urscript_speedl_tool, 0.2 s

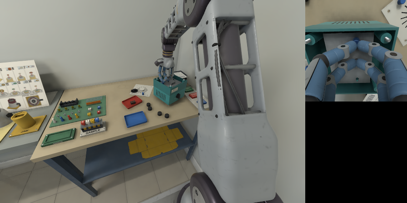R 84 347 664, -1 100 -1, -63 0 78, 0, tips 18 -6 146, 18 10 146, -18 6 146, -18 -6 146. Base. Head -19 39. Camera 502, 0 63 78, 100 0 0

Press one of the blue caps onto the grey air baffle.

speedl(in_tool([-0.003, 0.001, -0.053, 0.00, 0.00, 0.00]), a=5)
rq_move(255)
set_thumb([0.000, 0.000, 0.000])
set_index([0.000, -0.012, -0.009])
set_middle([0.000, -0.010, -0.009])
set_ring([0.000, 0.010, -0.009])
set_base([0.000, 0.000, 0.00])
set_head([0.00, 0.00])
